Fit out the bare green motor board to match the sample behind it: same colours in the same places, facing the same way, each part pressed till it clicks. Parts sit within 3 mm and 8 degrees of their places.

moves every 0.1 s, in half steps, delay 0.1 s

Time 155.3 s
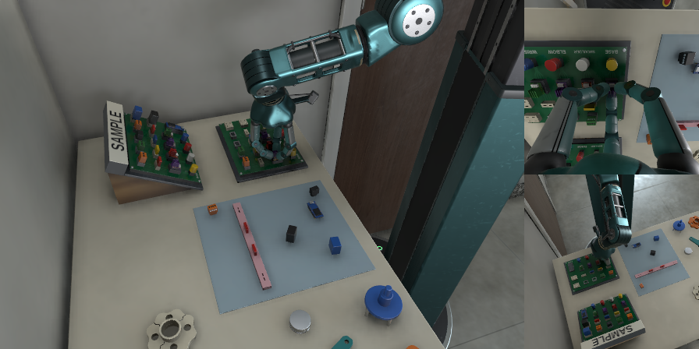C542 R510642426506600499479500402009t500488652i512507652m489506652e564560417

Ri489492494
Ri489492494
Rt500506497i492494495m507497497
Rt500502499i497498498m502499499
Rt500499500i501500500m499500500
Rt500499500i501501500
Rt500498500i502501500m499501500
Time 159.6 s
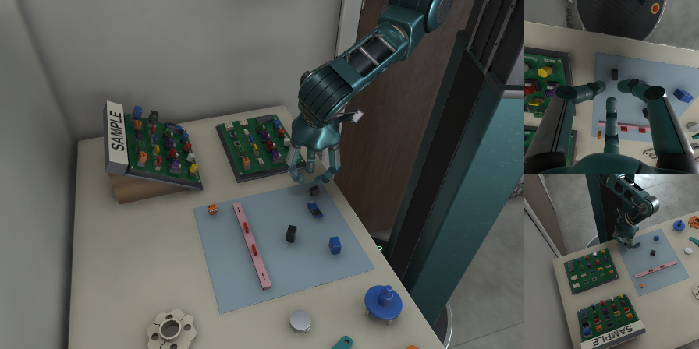C542 R528637400500600501494501400022t500481652i517510653m483510652e571559426

hold
hold
hold
R506518503498500501500
R512532505
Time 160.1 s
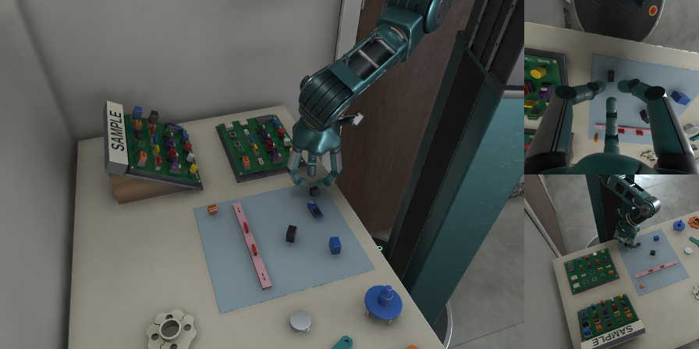C542 R529639399500600500494500400022t500480652i517510653m483510652e571559426

R512536505
R505530501
R500526500
R499522498
hold
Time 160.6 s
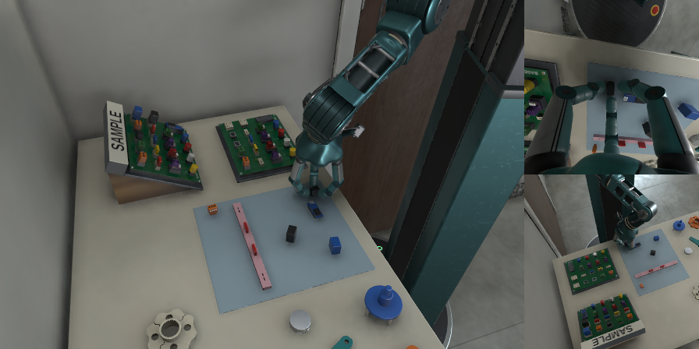C542 R530647400500600500494500400022t500480652i517510653m483510652e570559425

hold
hold
R501500502t500505500i495497500m504498500
hold
Rt500505500i495497500m504497500
Rt500505500i494497499m504497500
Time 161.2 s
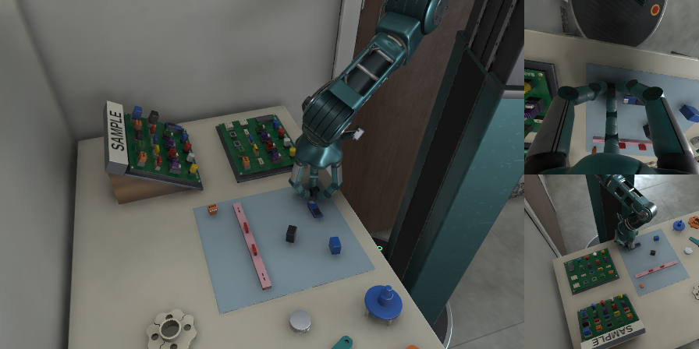C542 R530647400500600500494500400015t500484653i513508653m486508652e570559425

Rt500500499i499499499m504497500
Rt500499499m505497500
Rt500504499i496497498m502499499
Rt500508497i491495496m505497496
Rt500510497i490494495m506497496
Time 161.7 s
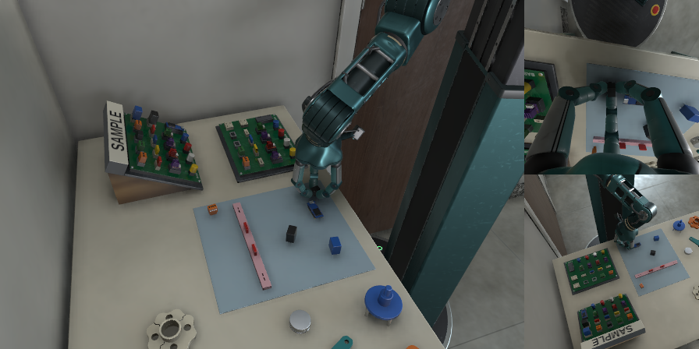C542 R530647400500600500494500400011t500485653i512507653m490506653e570559425

Ri490494495
Ri490494495
Ri490493495
Rt500508496i490493495
Ri490493495m506496497
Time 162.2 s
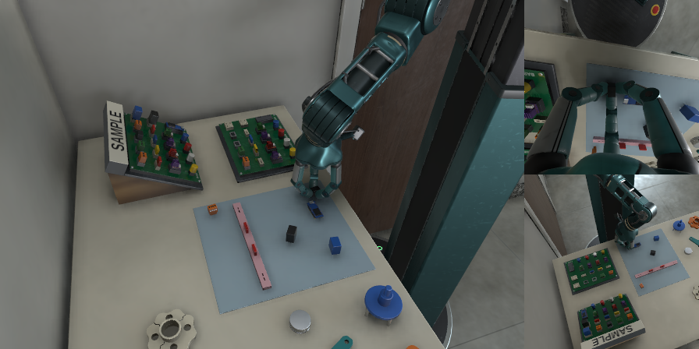C542 R530647400500600500494500400009t500486653i512507653m490506652e570559425

Ri490493494m506496496
R498482501500502500500t500509496i490493494
R496450505499508503500i489492494
R484434516496526505500i489492494
R468442532494550506500t500510495i489492493m507496496
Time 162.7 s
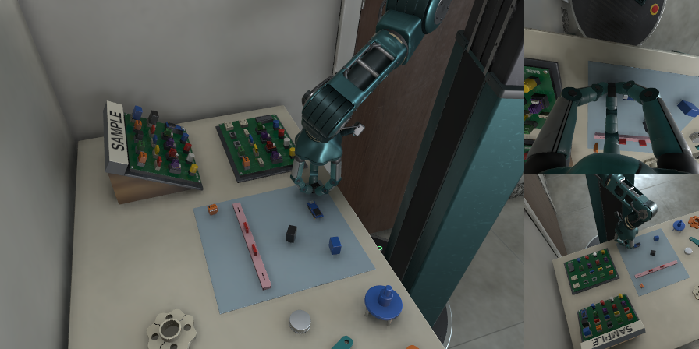C542 R529641400499600499490499400009t500486653i512507653m490506651e573559427

R454462545493570508500i488491493m508495496
R447482549491576512500i488491493
R446494551490576515500i488491493
R445500552488572519500i489491493
R442500556488572523500i489491493
